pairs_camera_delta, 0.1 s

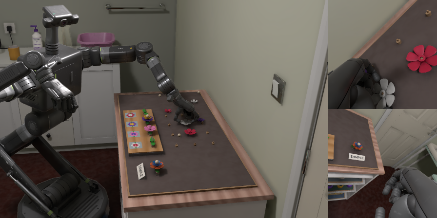R -373 15 1415, -2 90 44, 89 21 -40, 14, tips 17 27 106, 18 67 108, 6 43 74, -10 40 66, -21 39 60. L 110 70 1874, -3 90 44, -100 -2 -1, 34, tips 15 -13 109, 15 -80 110, 6 -43 74, -10 -40 66, -22 -39 60. Base. Camera 893, 2 -90 -43

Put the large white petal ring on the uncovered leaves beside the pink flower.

R: position x=+0 y=+0 z=+0 grip=-1 index index_x=+0 index_y=+0 index_z=+0 middle middle_x=+0 middle_y=+0 middle_z=+0 ring ring_x=+0 ring_y=+0 ring_z=+0 little little_x=+0 little_y=+0 little_z=+1 | L: position x=+0 y=+0 z=+0 rotation rx=+0.0 ry=+0.1 rz=-0.2 grip=-1 thumb thumb_x=+0 thumb_y=-1 thumb_z=-1 index index_x=+1 index_y=+1 index_z=-2 middle middle_x=+0 middle_y=+0 middle_z=-1 ring ring_x=+0 ring_y=+0 ring_z=+0 little little_x=+0 little_y=+0 little_z=+0 | base forward=+0 left=+0 turn_left=+0.0
